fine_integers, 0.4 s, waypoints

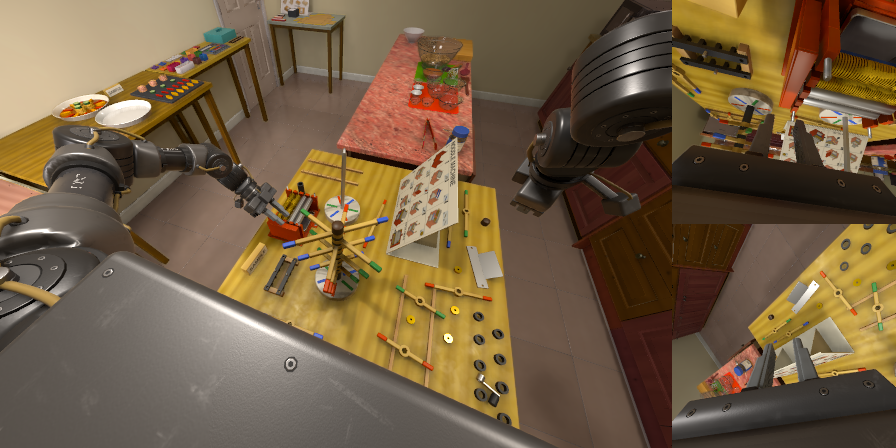R 547 -222 419, 41 -29 -86, -81 32 -49, 26. L 492 379 137, 3 -71 -71, 100 4 0, 28. Base. Head 22 54. Camera 118 28 758, 55 22 -81, 37 -93 0
54702,-22188,41894,-15719,23863,-7179,2580,49244,37930,13707,17158,17950,-7135,2782,0,0,0,3840,9419

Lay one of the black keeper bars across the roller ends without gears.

54705,-22206,41899,-15717,23862,-7176,2580,44855,36890,13713,21752,14779,-4168,2782,6,0,-3,3830,9422
